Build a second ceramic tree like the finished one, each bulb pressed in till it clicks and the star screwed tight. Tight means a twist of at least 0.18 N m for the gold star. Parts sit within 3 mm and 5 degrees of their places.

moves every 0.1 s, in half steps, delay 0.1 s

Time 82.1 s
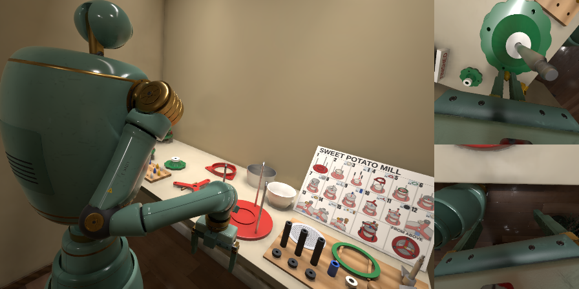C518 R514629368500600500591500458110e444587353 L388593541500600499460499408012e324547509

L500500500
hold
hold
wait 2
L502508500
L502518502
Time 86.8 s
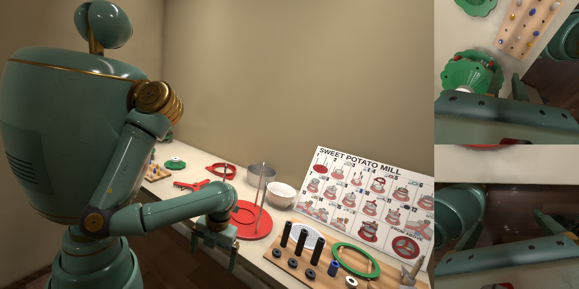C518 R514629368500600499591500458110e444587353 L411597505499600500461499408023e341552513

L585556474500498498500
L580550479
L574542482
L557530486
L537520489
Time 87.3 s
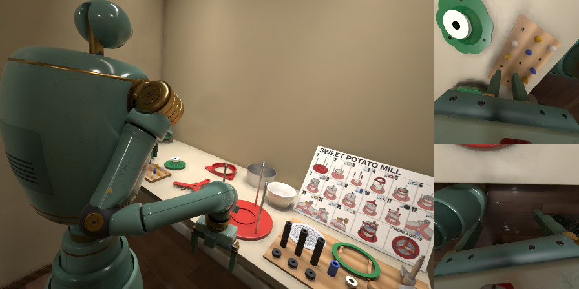C518 R514629368500600500591500458110e444587353 L432610499499600499462499408023e362562509

L520510495
hold
hold
hold
hold
hold
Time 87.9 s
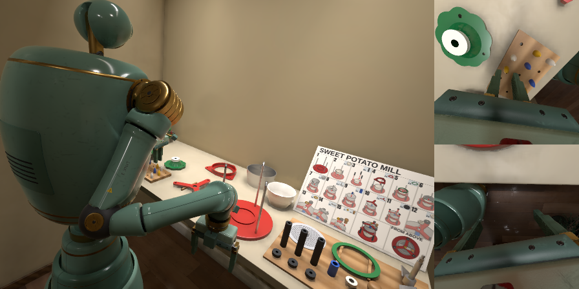C518 R514629368500600500591500458110e444587353 L438613497500600499462499408023e367564507

hold
L498522500
L498544500e495532478
L498542498
L500528500
L500514500
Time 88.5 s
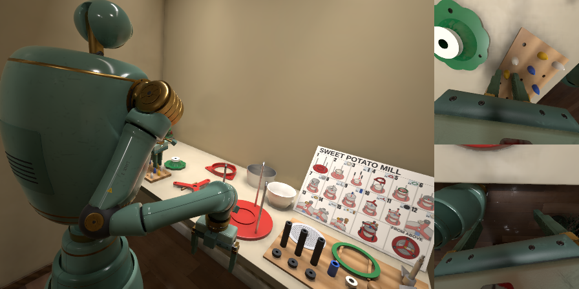C518 R514629368500600500591500458110e444587353 L437621497500600499462499408023e366569504

hold
hold
L500498500500500500476
hold
hold
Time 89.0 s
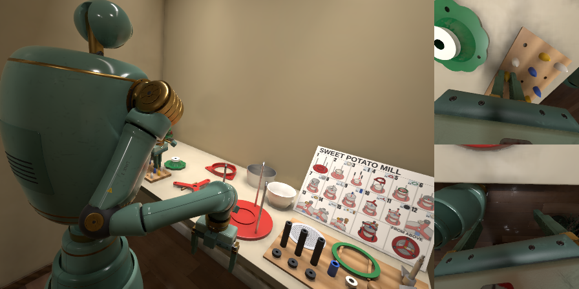C518 R514629368500600500591500458110e444587353 L437622497500600499462499408012e366570504

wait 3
L500480500
L498456502
L489438510
L477430521
L459434542500498500500
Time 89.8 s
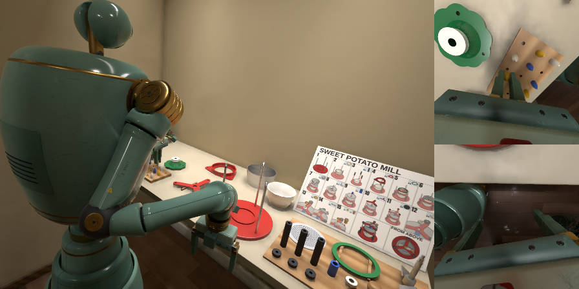C518 R514629368500600500591500458110e444587353 L437614498500600500462500408012e366565507

L445444558e447462525
L435456569498496502500e438470516
L433464572
L438466567
L443468558500498500500
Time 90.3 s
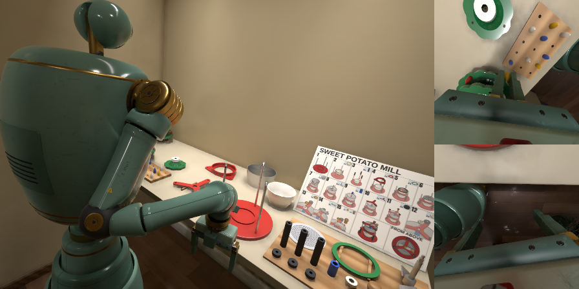C518 R514629368500600500591500458110e444587353 L423600513500600499464499407012e352555513

L457472544
L471480528
L488490514
hold
hold
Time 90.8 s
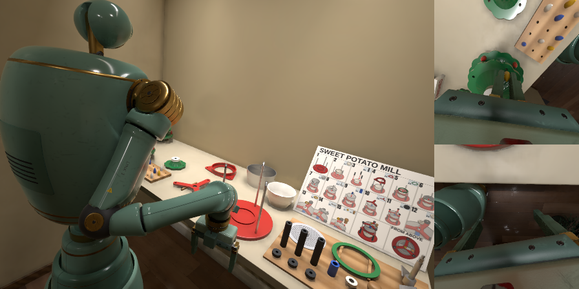C518 R514629368500600500591500458110e444587353 L413594523501600499465499406012e343550514

hold
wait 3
L498510498
L498520498
L498520498
L500514498
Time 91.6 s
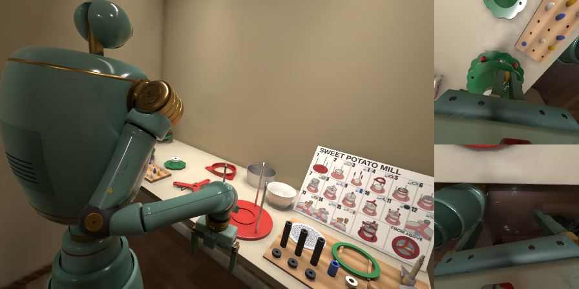C518 R514629368500600500591500458110e444587353 L413596523500600499465499406012e342551513

L500512500
L500512500
hold
hold
hold
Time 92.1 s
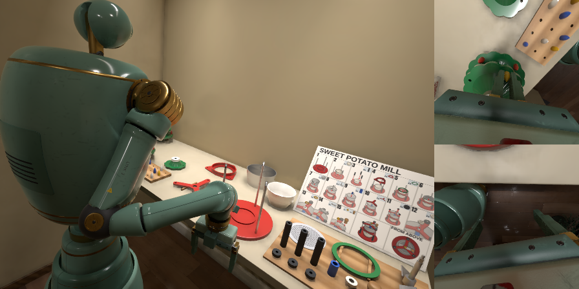C518 R514629368500600500591500458110e444587353 L413599523500600499465499406012e342553513

L500512498
L500520498
L500518498
hold
L502508498
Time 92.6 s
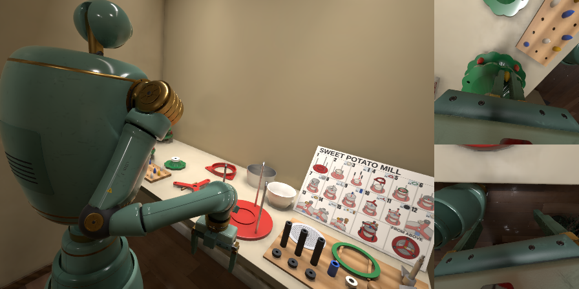C518 R514629368500600500591500458110e444587353 L413601523500600500465500406012e342554512

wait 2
L502502498
L502498498500500500515e502506498
L502496498500500500509
hold
L500498500
hold
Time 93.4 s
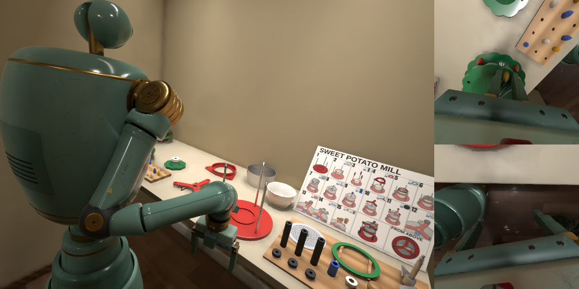C518 R514629368500600500591500458110e444587353 L413601523500600500465500406021e343555512

hold
hold
L500478500
L500458498
L499450494500494500500
L500456486500486500500
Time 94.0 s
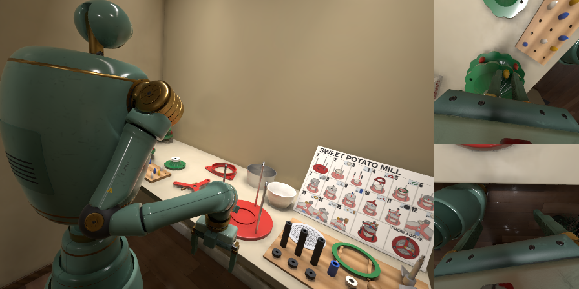C518 R514629368500600500591500458110e444587353 L413596523500600500465500406021e343552513

L504476469500478500500
L508502451498472500503
L511532432498468500500
L512552422500464500500
L513562418500464500500e516544486
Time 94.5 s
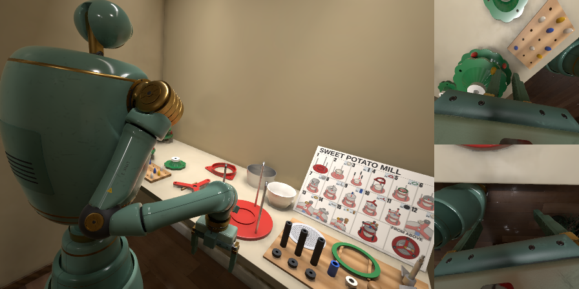C518 R514629368500600500591500458110e444587353 L414594513500600499485499401024e343548515

L513564418498466500500e520550481
L512562422498470500500
L510554426500472500500
L508538442500480498500
L507524461500488498500
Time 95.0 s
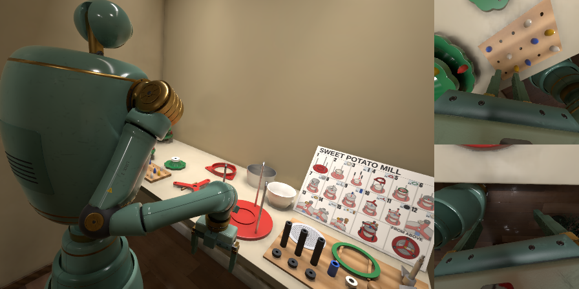C518 R514629368500600500591500458110e444587353 L418610492499600500515500401024e349559511

L503512479
L501502494500498500500
hold
hold
hold
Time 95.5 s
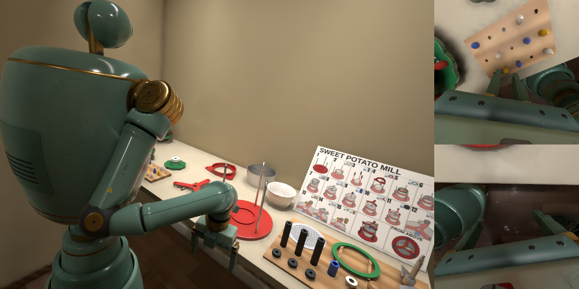C518 R514629368500600500591500458110e444587353 L419613487500600500521500402024e351562509

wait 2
L498524500
L498544500
L498544498
L500528498
L500514500
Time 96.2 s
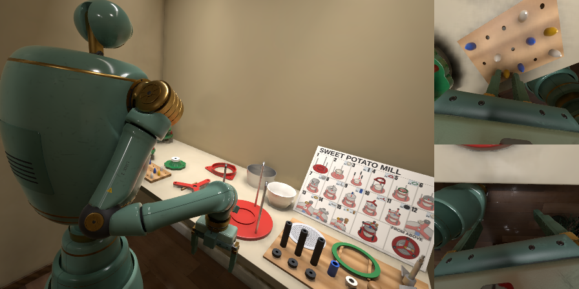C518 R514629368500600500591500458110e444587353 L418620487500600500521500402024e349566507

hold
hold
L500498500500500500476
hold
hold
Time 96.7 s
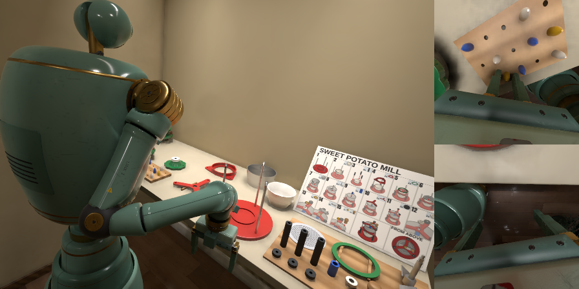C518 R514629368500600500591500458110e444587353 L418622487500600500521500402019e349567506

hold
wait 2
L500482498
L496462501500498500500
L487444512500494500500e490468519
L475436526500488500500e477460521
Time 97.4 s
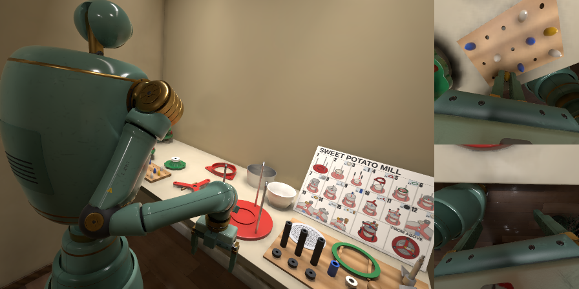C518 R514629368500600500591500458110e444587353 L418618487500600500521500402012e349565507

L461438540498482500500
L449444553498478502500
L442450562500474502500
L438456567500472502500
L441464572500468500500
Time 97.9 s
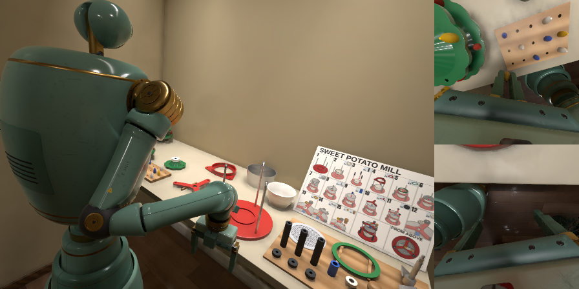C518 R514629368500600500591500458110e444587353 L408603498500600500538500407012e337552512

L443470574500468500500
L449478569500470500500
L458482562500476500500
L468486547500484502500
L478490533500490502500
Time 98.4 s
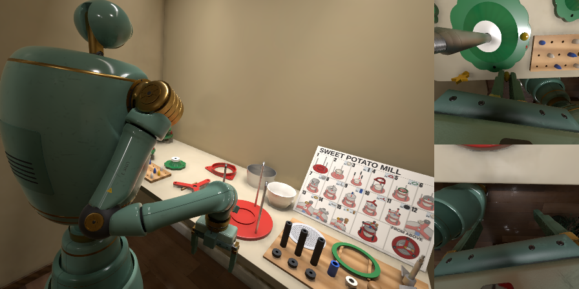C518 R514629368500600500591500458110e444587353 L394595516501600499561499421012e322543509

L490496515
L497498504
hold
hold
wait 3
L500510500
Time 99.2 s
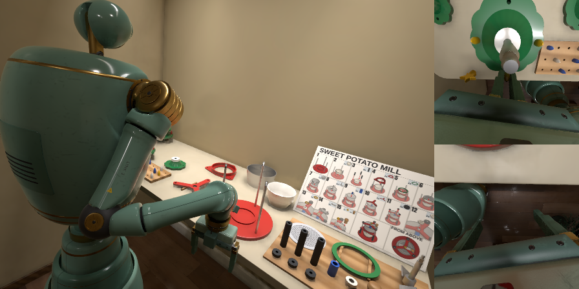C518 R514629368500600500591500458110e444587353 L391594521500600499564499423012e320542509

L500520500
L500520500e501520494
L502514500e501516496
L502512500
L500512500
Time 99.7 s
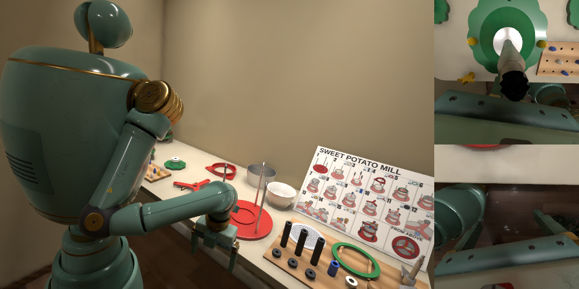C518 R514629368500600500591500458110e444587353 L391598521500600499564499423012e320545508

L500508500
hold
hold
hold
L500512498
L500520498
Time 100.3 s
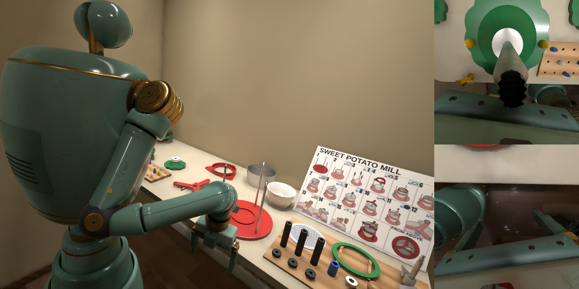C518 R514629368500600500591500458110e444587353 L391599521500600499564500423012e321545508

L498518498
hold
L498508498
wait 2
L498502498
L498498498498500500515
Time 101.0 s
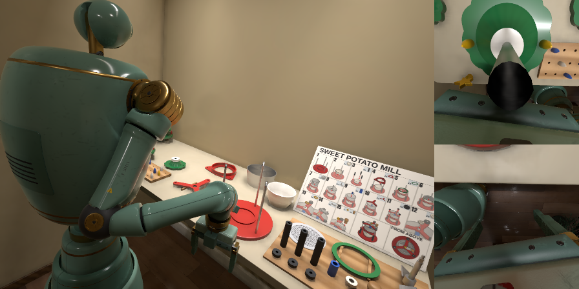C518 R514629368500600500591500458110e444587353 L391601521500600500564500423012e321546507

L498496498500500500509
L500496500500500500500
L500498500
hold
hold
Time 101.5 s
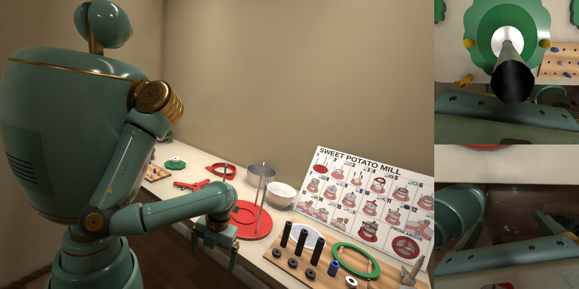C518 R514629368500600500591500458110e444587353 L391601521500600499564499423021e320546507

L500478500
L500458498
L505454491500502500500
L511464480500504500500
L529488462500508500500
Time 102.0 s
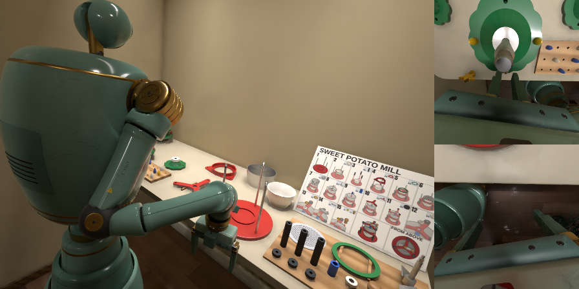C518 R514629368500600500591500458110e444587353 L392593520500600500563499423021e320543508

L547510443500510500500
L561526431500512500500
L569534428500512500503
L577538429500514500500e586544513
L580538435500514500500e592546508
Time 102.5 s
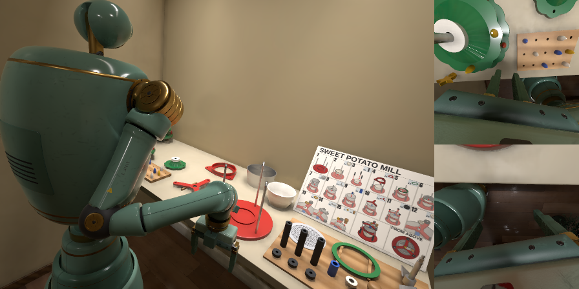C518 R514629368500600500591500458110e444587353 L406598504500600500555500417024e333546513

L585536438500514500500e597542501
L587534442500514498500
L589534444500514498500
L588532446500516498500
L584528448500514498500
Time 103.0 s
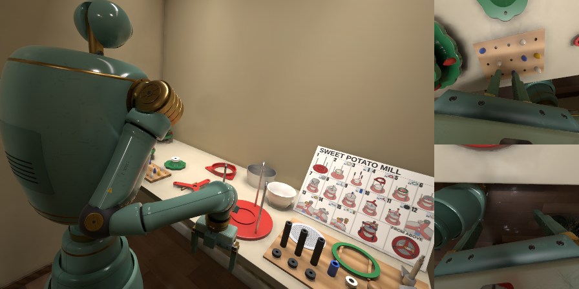C518 R514629368500600500591500458110e444587353 L429608488499600500544500410024e359557512

L577524455500512498500e581528471
L558518464500510500500e561524474
L539512477500506498500
L519504489
L506500497
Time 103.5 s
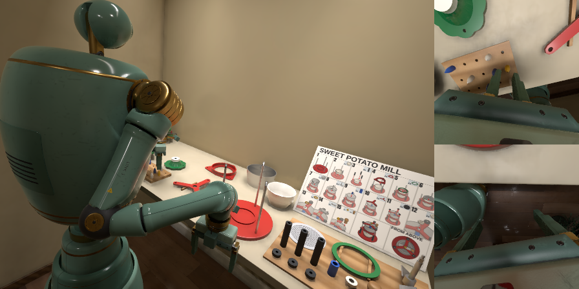C518 R514629368500600500591500458110e444587353 L444613479499600500536500407024e378562506

hold
L500500500
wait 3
L500522500
L498544500
L498544498
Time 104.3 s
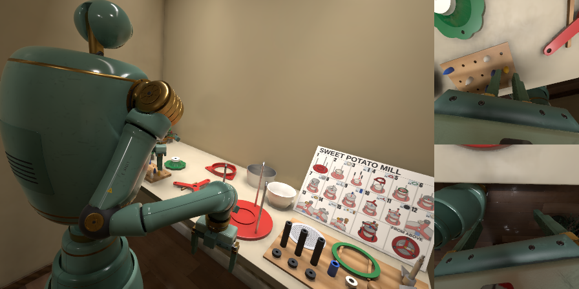C518 R514629368500600500591500458110e444587353 L445615479500600500536500407024e378564505

L500528500
L500514500
hold
hold
L500498500500500500476
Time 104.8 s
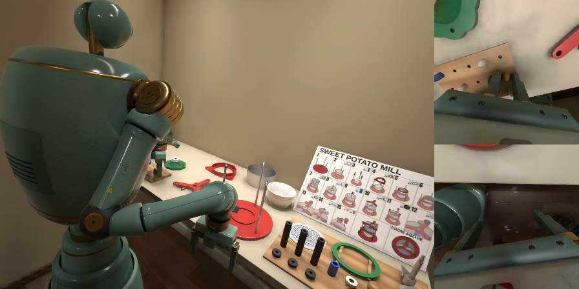C518 R514629368500600500591500458110e444587353 L444622479500600500536500407024e377568503

hold
hold
hold
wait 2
L500480500
L499458504500498500500
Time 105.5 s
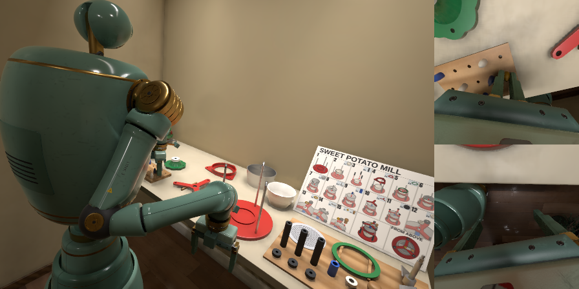C518 R514629368500600500591500458110e444587353 L444622479500600500536500407012e377568503

L489444522500488500500
L480440543500480502500
L471444566498476502500e464458533
L464450581498474500500e452462531
L460456590500472500500e443464528
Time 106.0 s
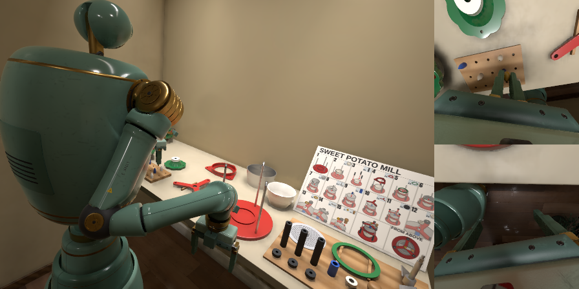C518 R514629368500600500591500458110e444587353 L441608487500600500547500412012e373558510

L458462594500472502500e446466521
L458468594500472502500
L456472595500472500500
L452478595500472500500
L450480595502470500500
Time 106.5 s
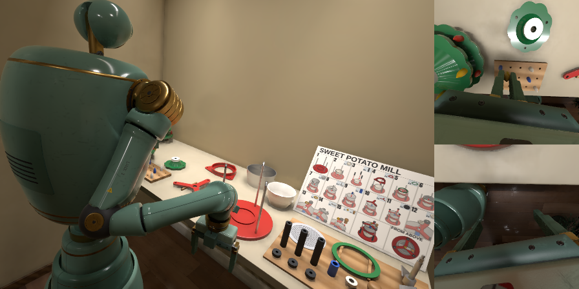C518 R514629368500600500591500458110e444587353 L430599512500600499568499427012e358550515

L448484594502470500500
L448488592500470500500
L447492588500472502500
L452494575502476502500e478496499
L463494557502482500500
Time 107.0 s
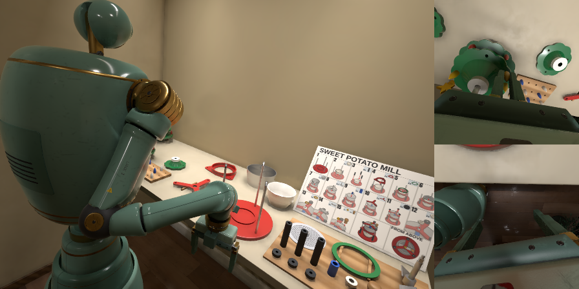C518 R514629368500600500591500458110e444587353 L416595536500600499585499447012e348544517

L477496537500490500500
L489496520
L495498505
L498498498502498500500
hold
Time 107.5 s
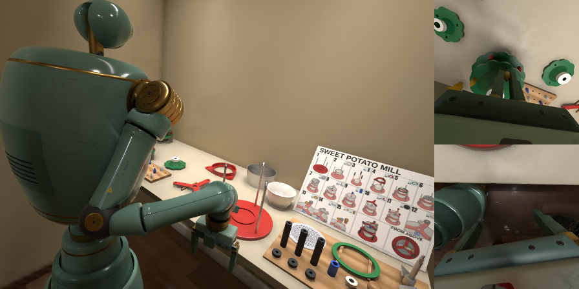C518 R514629368500600500591500458110e444587353 L411594545500600499589499455012e345544516

L502500500500500500500
L502500500
hold
hold
hold
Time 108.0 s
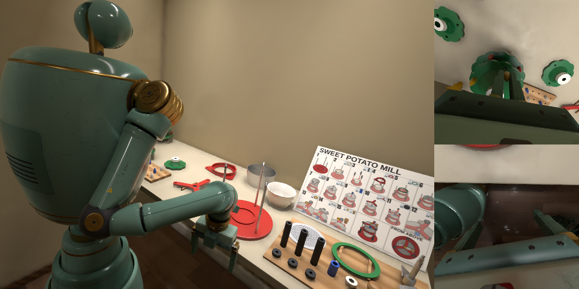C518 R514629368500600500591500458110e444587353 L411594545501600499590499456012e345544516

L498510502
L496520503
L498520502
L500514500
L500512500
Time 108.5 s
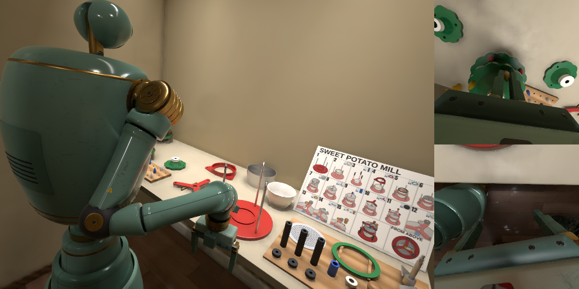C518 R514629368500600500591500458110e444587353 L410597546501600499590499456012e345546516

L498512500
L500508500
hold
hold
hold
L500510500
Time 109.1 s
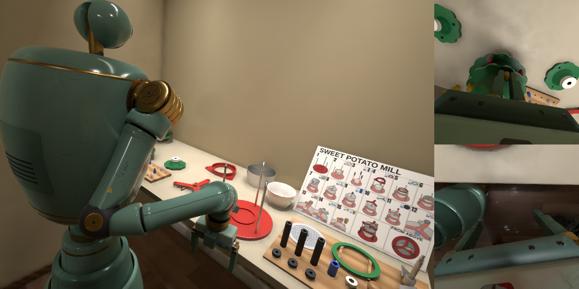C518 R514629368500600500591500458110e444587353 L410599546500600499590499455012e345547516

L500520500
L500518500
L500512500
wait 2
L500504500
L500498500500500500515
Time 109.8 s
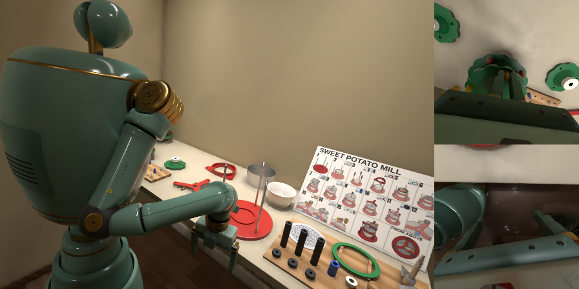C518 R514629368500600500591500458110e444587353 L410601546500600500590499456012e345548515

L500498500500500500508
L500498500
hold
hold
hold
L500478500
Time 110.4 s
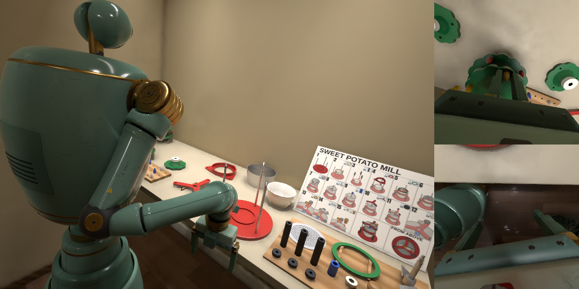C518 R514629368500600500591500458110e444587353 L410601546500600499590499456020e345548515

L500456498
L505442495
L517446490500500500506
L538464479
L556488466500500500518
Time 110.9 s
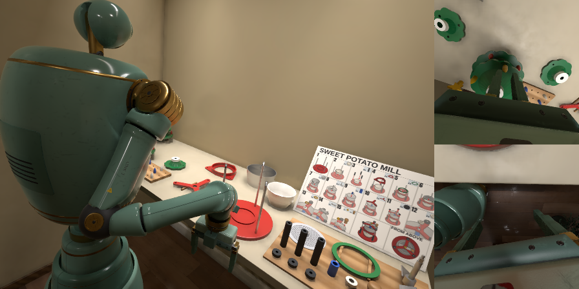C518 R514629368500600500591500458110e444587353 L412590545501600500590499456025e346542517

L573512456
L582530451500500500514e570524497
L586542448
L586546448500500500511
L584546448
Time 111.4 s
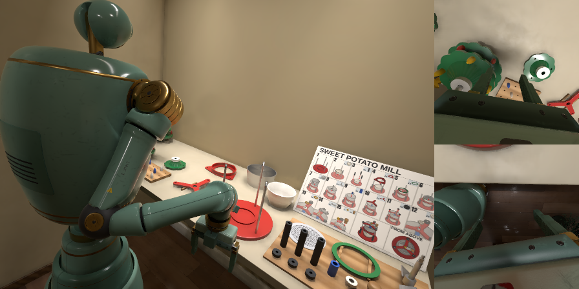C518 R514629368500600500591500458110e444587353 L431594534500600499590500456057e361544517

L584544448
L578540451
L571534456
L556524466
L538514479
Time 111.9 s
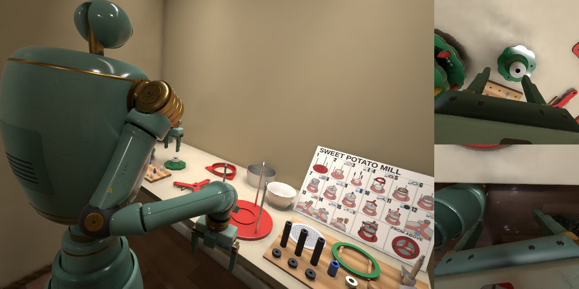C518 R514629368500600500591500458110e444587353 L452606521499600499590500456068e381550511

L519506489
hold
hold
hold
hold
hold
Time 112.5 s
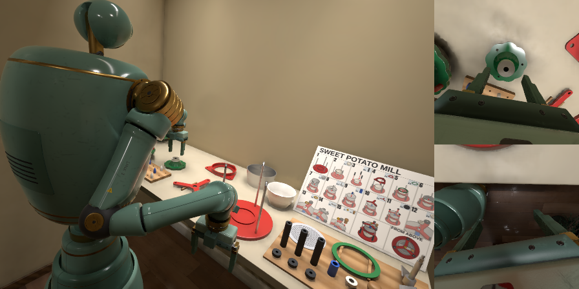C518 R514629368500600500591500458110e444587353 L457608518500600500590500456068e386551509

hold
L498512500
L498526500
L500536500
L500538500
L498532498
